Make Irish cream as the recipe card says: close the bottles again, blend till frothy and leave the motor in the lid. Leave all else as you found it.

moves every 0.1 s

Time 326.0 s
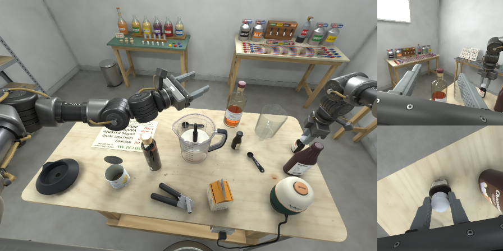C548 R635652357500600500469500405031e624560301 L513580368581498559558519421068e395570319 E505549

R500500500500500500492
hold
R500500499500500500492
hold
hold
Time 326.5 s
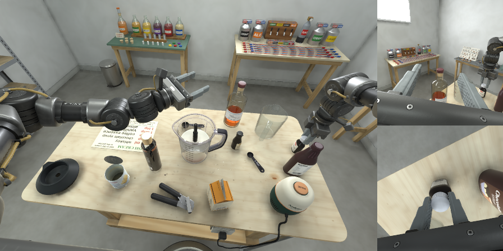C548 R635652357500600500469500405030e624560301 L513580368581498559558519421068e395570320 E505549

hold
R499495500 L498504500501505501500
R499488500 L496509500501511502500
R499475500500502500500 L490518500499518503500
R497464499500504500500 L486525500498522504500
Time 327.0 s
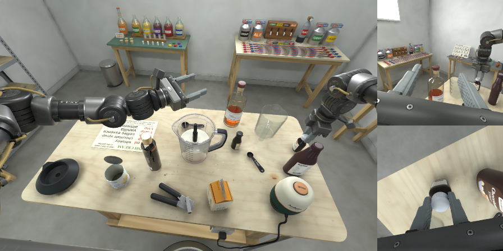C549 R635647357500600500468500405030e625557300 L512584368588500547546521414068e392568318 E505549

R491453497501507501500e512466489 L489527502497519504500
R484447496502510502500e515457486 L495524504497513503500
R478443494502512503500e512452485 L501514502498507501500
R475444492501512503500e506456488
R472444492501513503500e502456488 L501501499
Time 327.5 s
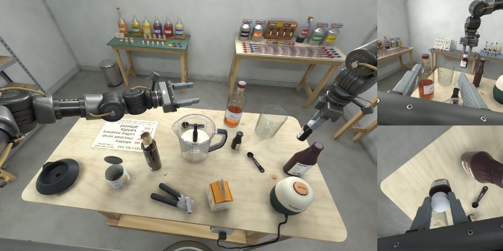C549 R627621355497600503452501412030e631537294 L509594370596504528527519405068e392569318 E505549

R469444493501513503500e498457489
R467446494501513503500e494459491
R465447496501513503500e491460491
R464449497501513503500e488462493
R462450498501514503500e484464494
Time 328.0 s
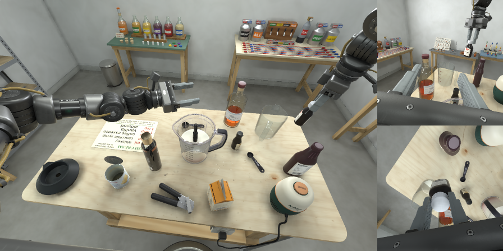C548 R610594352494600506433501426030e629516288 L509594370596504528527519406068e392569318 E505549

R459452500501515503500e480467497
R456455503502515503500e477468499
R451460508502515503500e473473504
R447468512502515503500e468475507
R445481516502515503500e465485514
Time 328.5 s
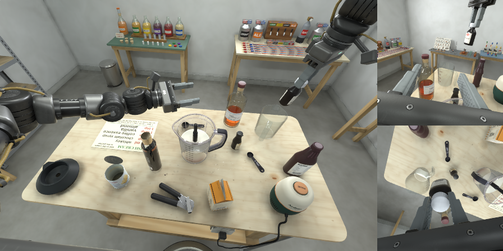C548 R587572355491599511416499446030e616501289 L509593370596504528527519406068e392569318 E505549

R443493520502514503500e465495520
R442507521501512503500e465506525
R444516521501510502500e465511527
R445522519501507501500e464515526
R444523516502505501500e463515524
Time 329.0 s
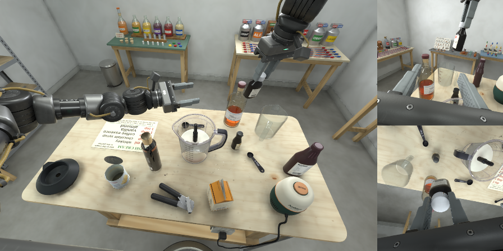C549 R558576365491598515407497464030e597503301 L509594370596504528527519406068e392569318 E505549

R443521512501504501500e461514520
R442517509501503501500e458512518
R443509506501502501500e456509514
R446502503e456505509
R459496502
